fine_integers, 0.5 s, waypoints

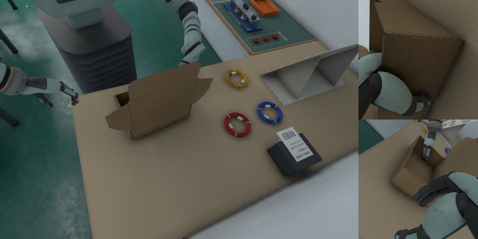R 429 -243 156, 1 0 -100, 34 94 1, 48, tips 13 9 104, 18 70 105, 4 70 105. L 547 119 24, 55 -5 -84, 9 100 0, 4, tips 10 -31 104, 14 -47 104, 3 -48 104. Base. Camera 855 -199 628, -34 38 -86, 61 79 10
42855,-24328,15635,5349,30900,84,4845,1276,877,10445,1762,6967,10547,368,6999,10507,54720,11921,2403,1164,25584,-401,379,998,-3105,10385,1401,-4698,10362,328,-4790,10432,0,0,0

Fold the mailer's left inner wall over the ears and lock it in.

42653,-25249,15534,5376,30964,-29,4800,1293,913,10414,1755,6936,10545,373,7033,10485,60288,12129,2431,3030,25372,-995,0,1570,-5728,9105,1701,-3197,9662,337,-4068,10100,-1,-2,0
